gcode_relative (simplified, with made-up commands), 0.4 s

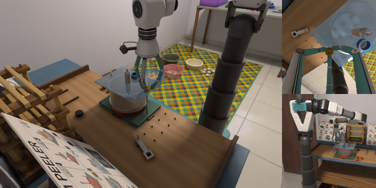R 421 -185 166, 0 0 -100, -92 -40 0, 22, tips 0 -16 198, 17 6 198, -14 11 199. Base. Camera 866 172 567, -60 -53 -60, -65 76 -2

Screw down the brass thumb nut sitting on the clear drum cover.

G91 G1 X0.0 Y0.0 Z0.0 A0.0 B0.2 C-51.1 S7.0
M100 (index) -0.7 1.1 0.0
M100 (middle) -0.6 -1.1 0.0
